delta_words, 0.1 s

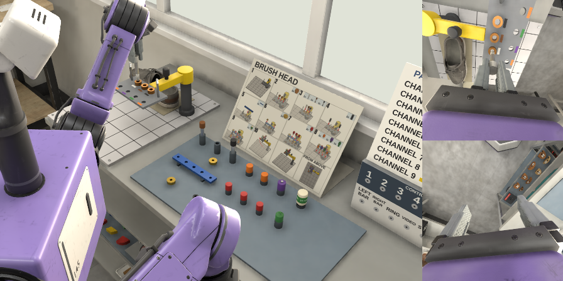R -4 668 402, 0 100 0, 3 0 100, 94. L -245 708 1364, 0 100 0, -74 0 -67, 18. Base. Camera 1001, 0 61 79, 100 0 0

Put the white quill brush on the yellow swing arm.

R right 0 L down 6 close 18 B500500500
